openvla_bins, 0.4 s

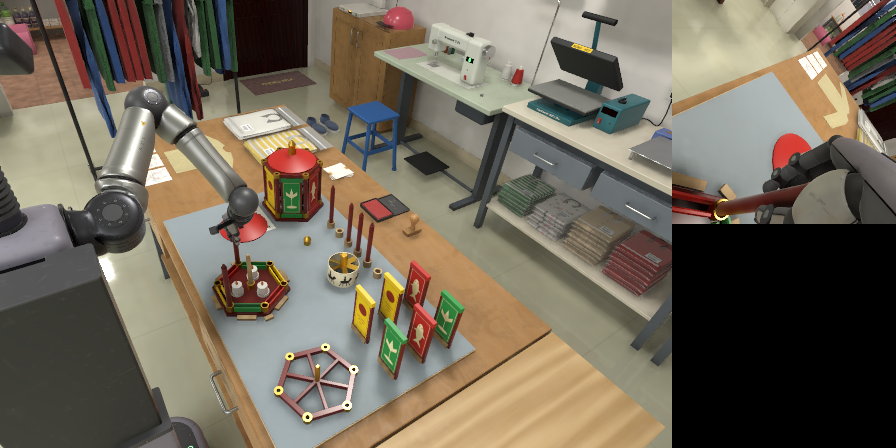R -278 41 1196, 1 79 61, -53 -51 67, 7, tips 12 25 105, 20 45 105, 6 43 106, -9 35 48. Base. Camera 931, 5 -77 -63

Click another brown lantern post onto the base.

127 143 140 128 128 128 0 128 128 128 129 129 129 128 128 128 128 128 128 128 128 128
